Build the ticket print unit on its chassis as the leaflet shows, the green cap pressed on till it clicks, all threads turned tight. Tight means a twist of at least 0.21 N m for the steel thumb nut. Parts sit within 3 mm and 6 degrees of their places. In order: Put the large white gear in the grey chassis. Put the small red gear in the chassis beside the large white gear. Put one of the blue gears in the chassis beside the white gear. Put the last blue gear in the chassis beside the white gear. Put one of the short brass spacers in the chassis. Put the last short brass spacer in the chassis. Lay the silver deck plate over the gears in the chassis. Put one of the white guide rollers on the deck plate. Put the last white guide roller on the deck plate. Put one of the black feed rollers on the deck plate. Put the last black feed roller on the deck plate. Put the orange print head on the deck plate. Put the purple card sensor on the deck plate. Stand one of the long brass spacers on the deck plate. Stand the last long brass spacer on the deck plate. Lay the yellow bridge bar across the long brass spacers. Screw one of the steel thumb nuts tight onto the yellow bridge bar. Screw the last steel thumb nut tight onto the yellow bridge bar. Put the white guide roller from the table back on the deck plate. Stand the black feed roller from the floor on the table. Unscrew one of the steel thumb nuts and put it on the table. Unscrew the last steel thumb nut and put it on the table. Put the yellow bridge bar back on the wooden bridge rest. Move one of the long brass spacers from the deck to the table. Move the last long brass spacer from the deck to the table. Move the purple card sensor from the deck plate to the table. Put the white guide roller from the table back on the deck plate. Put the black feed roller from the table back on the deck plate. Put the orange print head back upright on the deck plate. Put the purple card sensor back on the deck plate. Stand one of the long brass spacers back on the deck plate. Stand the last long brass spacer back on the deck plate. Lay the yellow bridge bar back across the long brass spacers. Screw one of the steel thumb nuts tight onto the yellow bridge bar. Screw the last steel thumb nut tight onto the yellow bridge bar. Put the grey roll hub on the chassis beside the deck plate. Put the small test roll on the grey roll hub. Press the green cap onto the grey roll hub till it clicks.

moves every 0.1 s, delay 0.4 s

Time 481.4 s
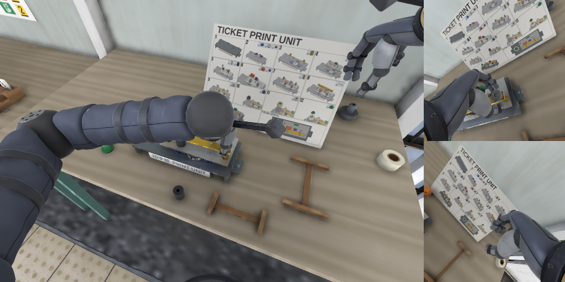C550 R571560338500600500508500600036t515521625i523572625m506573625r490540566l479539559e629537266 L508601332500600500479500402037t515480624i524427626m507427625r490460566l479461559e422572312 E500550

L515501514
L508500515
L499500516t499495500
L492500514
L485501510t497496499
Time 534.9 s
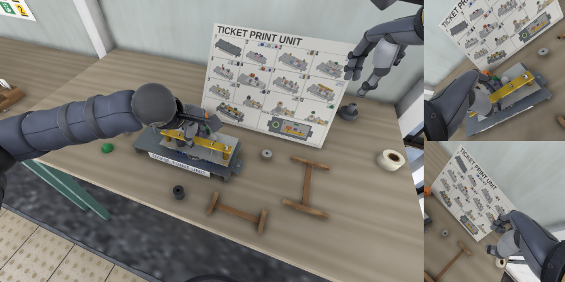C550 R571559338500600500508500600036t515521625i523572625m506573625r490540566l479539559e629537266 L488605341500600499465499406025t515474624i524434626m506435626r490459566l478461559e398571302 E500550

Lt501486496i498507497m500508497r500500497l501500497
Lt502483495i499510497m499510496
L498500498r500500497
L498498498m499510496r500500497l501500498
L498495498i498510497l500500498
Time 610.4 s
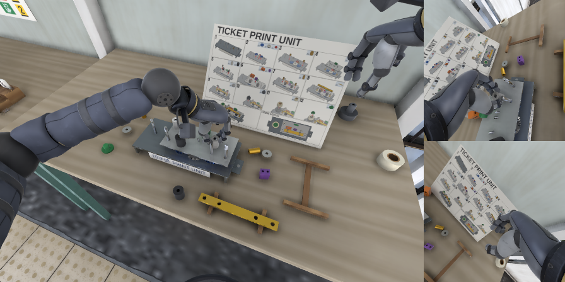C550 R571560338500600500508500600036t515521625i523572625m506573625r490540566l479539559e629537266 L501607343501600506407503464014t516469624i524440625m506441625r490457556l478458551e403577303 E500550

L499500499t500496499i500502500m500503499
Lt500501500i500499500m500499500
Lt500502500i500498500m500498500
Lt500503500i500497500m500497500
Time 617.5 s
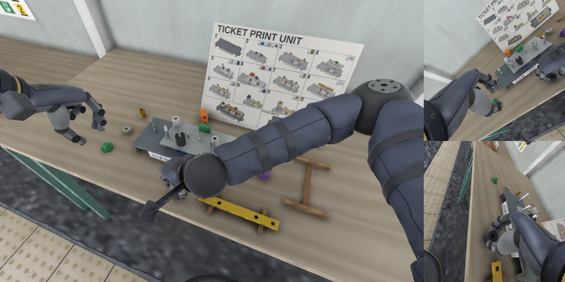C550 R477622311500600500435500576020t515530624i524565625m506564625r491540559l479540553e567558316 L434580324500600500458500409028t515475625i524432625m506432625r490460566l479461560e361554252 E500550

R505472506501491500500r499501499e525474495 Le504505515
R508473508500486500500t501516495r500501499 Le504501515
R508478509500483500500i499493498m500491496
R508484510500482500500t501517495r500501499
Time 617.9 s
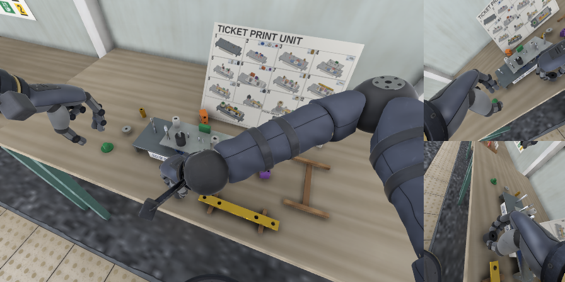C550 R477619311500600500434500575020t515530624i524565625m506564625r490541557l478541552e568556316 L435580324500600500458500409028t515475625i524432625m506432625r490460566l479461560e361554251 E500550

R509486511500482500500
R509486512500483500500
R510487511500483500500
R510488512500482500500
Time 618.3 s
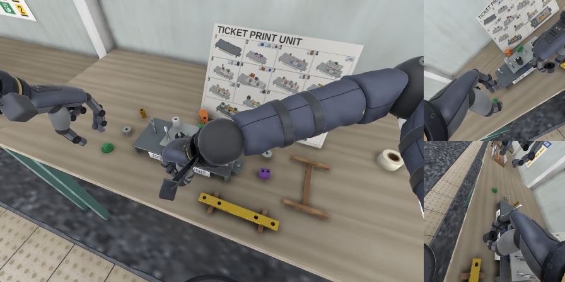C550 R481609315500600500420500560020t515530624i524565625m506564625r490542556l478542551e576547314 L434580324500600500458500409028t515475625i524432625m506432625r490460566l479461560e361554251 E500550

R511489512500482500500
R511489513500482500500
R511490513500482499500
R511491512500481499500e511509496
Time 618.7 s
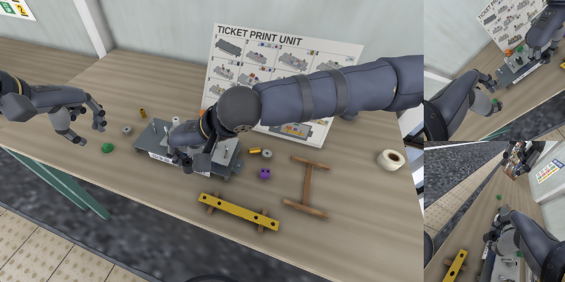C550 R486602321500600500407500537020t515530624i524565625m507564625r490543556l478542551e585541311 L434580324500600500458500409028t515475625i524432625m506432625r490460566l479461560e361554251 E500550

R511491512500481500500
R512490514500483500500
R514491516500485500500
R513495515500489500500
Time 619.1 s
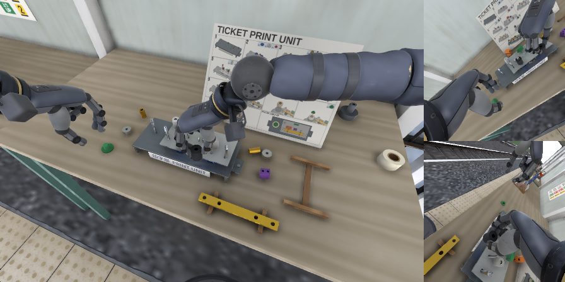C550 R491598327500600500401500512020t515530624i524565625m507564625r490543556l478542551e590541308 L434580324500600500458500409028t515475625i524432625m506432625r490460566l479461560e361554251 E500550

R510502511500494500500
R506505506
R502504502
hold
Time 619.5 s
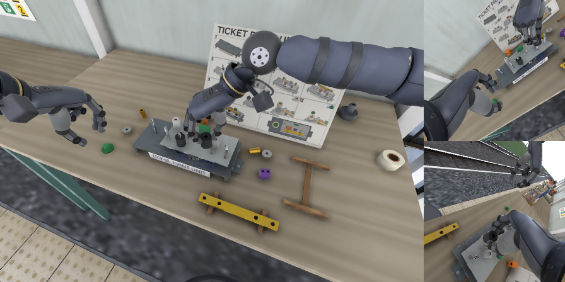C550 R497594334499600500401499488020t515530624i524565625m507564625r490543556l478542551e591545308 L434580324500600500458500409028t515475625i524432625m506432625r490460566l479461560e361554251 E500550

hold
hold
R499502498502500500500
R499503498504500500500
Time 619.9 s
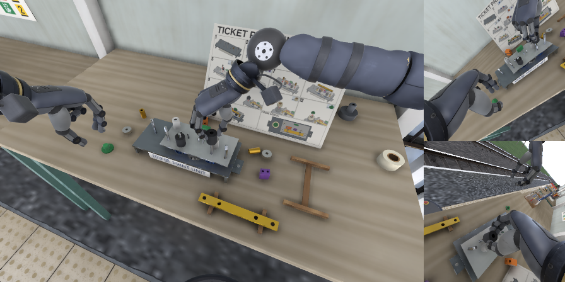C550 R499595337499600499401499485020t515530624i524565625m507564625r490543556l478542551e592547308 L434580324500600500458500409028t515475625i524432625m506432625r490460566l479461560e361554251 E500550

R499505498
R499506498
R499507498
R498507499
R498511499e502506499
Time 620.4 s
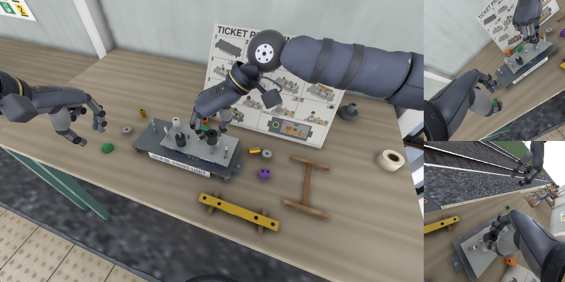C550 R499596337499600502401500485020t515530624i524565625m507564625r490543556l478542551e593547307 L434580324500600500458500409028t515475625i524432625m506432625r490460566l479461560e361554251 E500550

R499517499e504508498
R499520498
R499519498
R499515499
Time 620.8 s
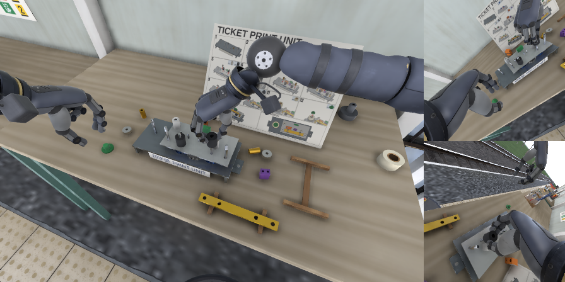C550 R499598337499600503401500485020t515530624i524565625m507564625r490543556l478542551e593548307 L434580324500600500458500409028t515475625i524432625m506432625r490460566l479461560e361554251 E500550

R499510499
R498505498
hold
hold
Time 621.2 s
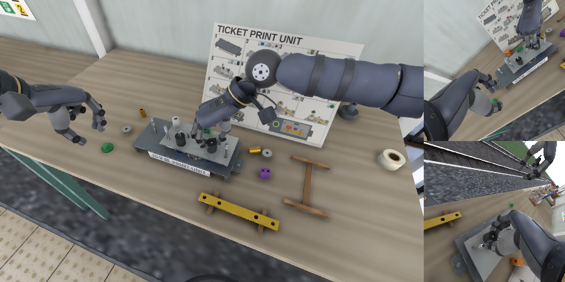C550 R499605336499600503401500485020t515530624i524565625m507564625r490543556l478542551e593550307 L435580324500600500458500409028t515475625i524432625m506432625r490460566l479461560e361554251 E500550

Rt502517495m499490496
Rt501513497i499495499m499492497
Rt500504499i500498500m500497499
R499499499t500499500i500501500m501501500
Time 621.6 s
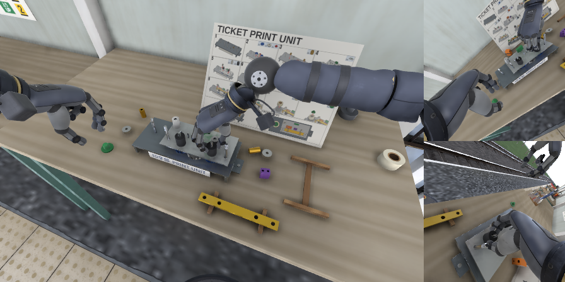C550 R499608337499600503401500485020t515530624i524565625m507565625r490543556l478542551e593552308 L434580324500600500458500409028t515475625i524432625m506432625r490460566l479461560e361554251 E500550

Rt500498500i500502500m501502500
Rt500497500i500504500m500503500
Rt500496500i500504500m500504500
Rt500495500i500504500m500504500r500498504l500499504
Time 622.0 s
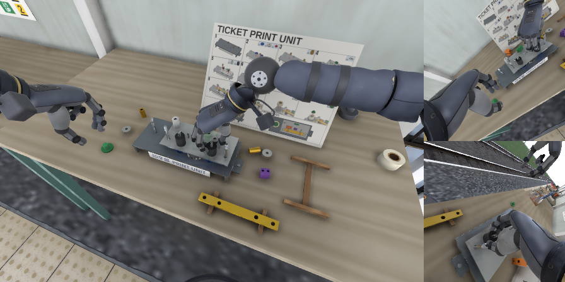C550 R499608337499600503401500485021t515529625i524566625m506564625r490543556l478542551e593552308 L434580324500600500458500409028t515475625i524432625m506432625r490460566l479461560e361554251 E500550

Ri500501500m500503500r500499503l500499503
Rr500498506l501498506
R499499498r500499504l500499503 L499500499t500503500i500496500m500497500
R500491498i500500501l500500503 L502493502
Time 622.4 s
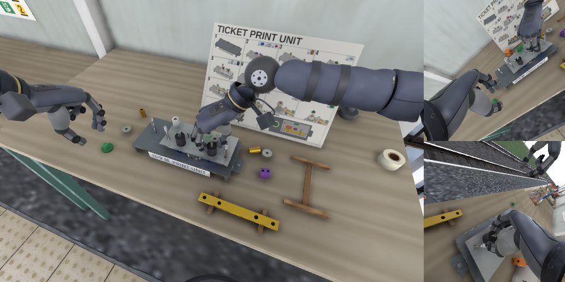C550 R499607337499600503401500485028t515526625i524569625m507568625r490543556l478542551e593552308 L434580324500600500458500409028t515475625i524432625m506432625r490460566l479461560e361554251 E500550

R502481499500502500500r500500502l500500502 L506488507500501500500
R508474501500507500500r500500502 L518493517501504502500
R515472502500513500500r500500502e519484488 L529503527503507505500
R518477502500517500500r500500502l501500501e522483485 L534511531505511508500
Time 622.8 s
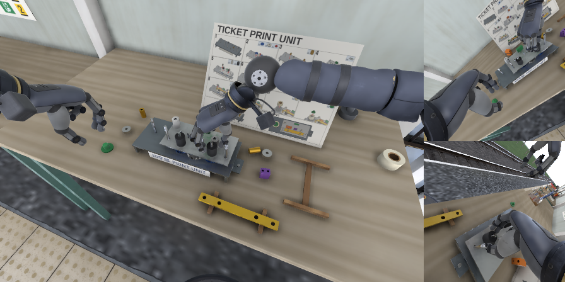C550 R499607337499600503401500485033t515522625i524571625m507571625r490540562l478539556e593552308 L435580324500600500458500409030t515476625i524431625m506431625r490460566l479461560e361554252 E500550

R517484501499519500500r500500502e520486485 L533515529506513509500
R516489500499519500500 L530516526507514509500
R515489501500519500500 L528516526508515509500
R515491501500519499500 L528516526508515509500
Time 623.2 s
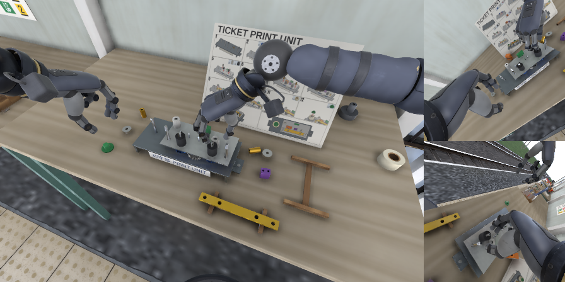C550 R502599337500600503400500492034t515522625i524571626m507571625r490540564l478539558e597546305 L440577330498600501455500411035t515478625i524428625m506429625r490460566l479461560e366557267 E500550

R516492501500519499500 L529517525508515508500
R517493502500519500500 L529517526509515507500
R517493502499519500500 L528517525510515507500
R516493501499519500500 L527516525510515507500
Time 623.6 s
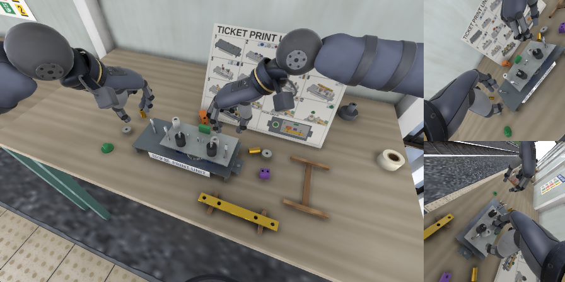C550 R511591338500600502403499523034t515522625i524571626m507571625r490540566l479540559e605540299 L455583344484598513436500423035t515478625i524428625m506429625r490460566l479461560e376562284 E500550

R516493501500520500500e513494485 L527516525510515506500
R517493501500520500500 L527517525511515505500
R517493501500519500500 L527518525511515504500e528508517
R517493501500519500500 L527522525510514504500e529509516
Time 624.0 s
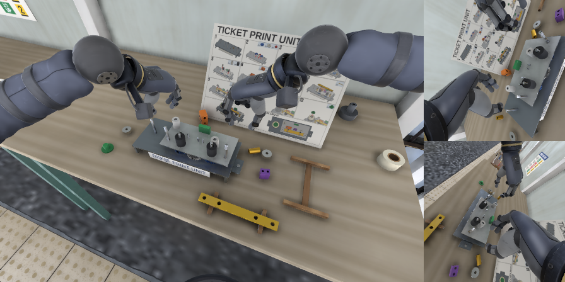C550 R518588340500600501413500549034t515522625i524571626m507571625r490540566l479540559e610537293 L468590357477593529421500439035t515478625i524428625m506429625r490460566l479461560e387566294 E500550

R516493501500519500500 L526525525509512503500e530510515
R517493502499519500500 L521530521507508501500
R517493502499519500500 L515531515504504500500
R517494501500519500500 L508528508
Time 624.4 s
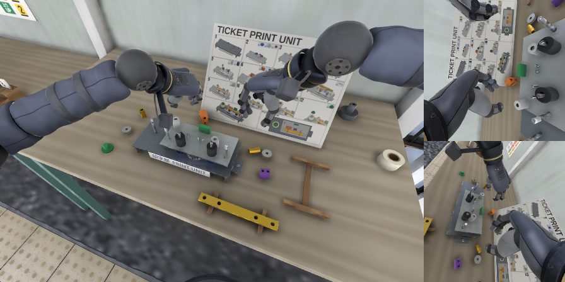C550 R525585341500600501428499570034t515522625i524571626m507571625r490540566l479540559e614533288 L479596367477586545410500456035t515478625i524428625m506429625r490460566l479461560e396569301 E500550

R518493501500519500500 L502521503
R523493502500518500500 L499512499
R527494503500515499500
R523501502500510499500
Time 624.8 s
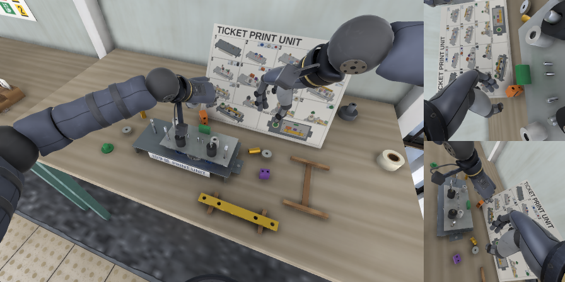C550 R534582342500600500454500589034t515522625i524571626m507571625r490540566l479540559e617532284 L490609379482580557405500470035t515478625i524428625m506429625r490460566l479461560e404575304 E500550

R515507501
R506507500
hold
R498500499500500500500
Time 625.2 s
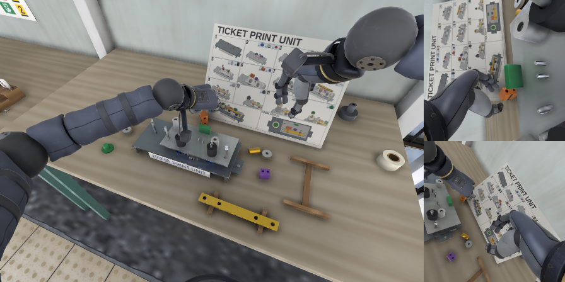C550 R545579344500600500478500598034t515522625i524571626m507571625r490540566l479540559e620532280 L491614380482580558405500470035t515478625i524428625m506429625r490460566l479461560e406578304 E500550

hold
hold
hold
hold
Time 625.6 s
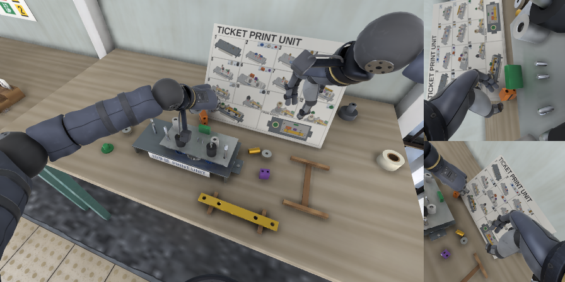C550 R549581344500600500482500598034t515522625i524571626m507571625r490540566l479540559e622533277 L491614380482580558405500470035t515478625i524428625m506429625r490460566l479461560e406578304 E500550

L500500499
hold
hold
hold
L499508499
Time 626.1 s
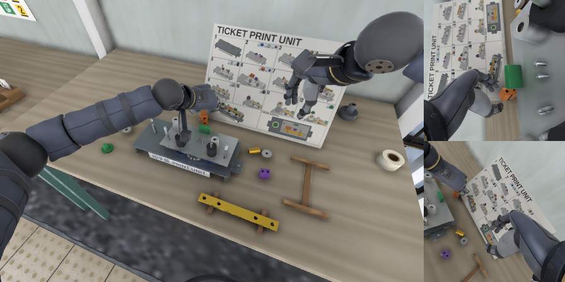C550 R549581344500600500482500598034t515522625i524571626m507571625r490540566l479540559e622533277 L491614380482580558405500470035t515478625i524428625m506429625r490460566l479461560e406578304 E500550

L499515499501500500500
L499518498
L498516498
L498515499
L499513499
